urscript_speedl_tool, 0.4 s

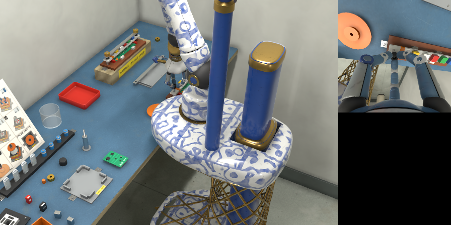R 28 1191 1611, -2 100 10, 72 -5 69, 12, tips 0 -15 146, 12 7 146, -12 7 147. Base. Camera 1275, 0 64 77, 100 0 0

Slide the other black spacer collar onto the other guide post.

speedl(in_tool([-0.004, -0.002, 0.041, 0.00, 0.00, 0.00]), a=5)
rq_move(255)
set_thumb([0.000, 0.000, 0.000])
set_index([0.000, 0.000, 0.000])
set_middle([0.000, 0.000, 0.000])
set_base([0.000, 0.000, 0.000])
